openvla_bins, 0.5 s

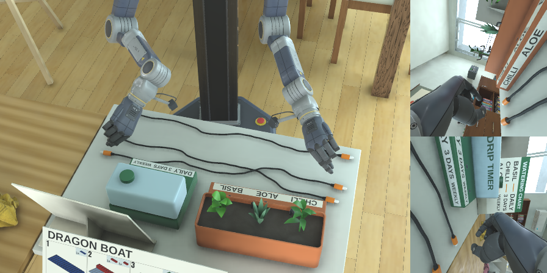R -278 5 1619, -69 47 55, -5 73 -68, 8, tips 15 31 123, 16 64 125, 6 43 74, -10 40 65, -22 39 59. L 339 84 1501, 55 83 13, 23 -30 92, 6, tips 15 -32 124, 16 -62 125, 6 -44 74, -10 -40 66, -21 -39 59. Base. Camera 2045, -5 -66 -75

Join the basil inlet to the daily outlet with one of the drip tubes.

128 135 135 127 125 126 31 128 128 128 128 128 128 128 128 128 128 128 128 128 128 128 140 140 141 192 169 116 32 128 128 128 128 128 128 128 128 128 128 128 128 128 128 129 128 128 128
